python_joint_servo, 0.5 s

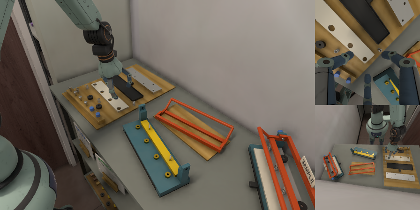R joints -22 25 117 -17 24 110, 443 163 103, 19 -1 -98, 29 -95 7, 76, tips 0 -46 147, 40 23 147, -39 23 147. Torso joints 304. Base. Camera 97 -504 614, 50 59 -63, 77 -63 3
arm.servo_j([-0.390, 0.431, 2.038, -0.296, 0.419, 1.914])
arm.gripper.move(0.076)
arm.move_thumb(0.000, -0.046, 0.147)
arm.move_index(0.040, 0.023, 0.147)
arm.move_middle(-0.039, 0.023, 0.147)
torso.move(0.304)
base.move(0.000, 0.000, 0.000)

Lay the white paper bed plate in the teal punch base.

arm.servo_j([-0.565, 0.602, 1.926, -0.519, 0.373, 2.108])
arm.move_middle(-0.040, 0.023, 0.147)
